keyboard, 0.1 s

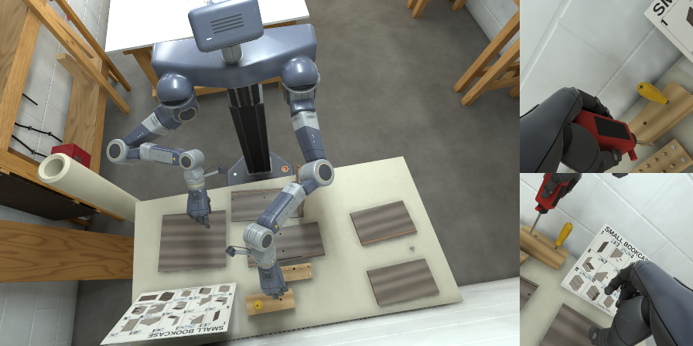R -273 984 247, 3 96 -29, 8 -29 -95, 32, tips 15 14 124, 15 79 125, 7 44 74, -10 40 66, -22 40 59. L -34 983 28, 20 98 2, -5 -1 100, 35, tips 14 -21 124, 22 -70 126, 4 -71 126, -13 -63 121, -28 -66 109. Base. Camera 2031, -7 91 40, 100 8 0

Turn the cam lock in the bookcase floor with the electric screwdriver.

L> x15 B -21 20 -1.8
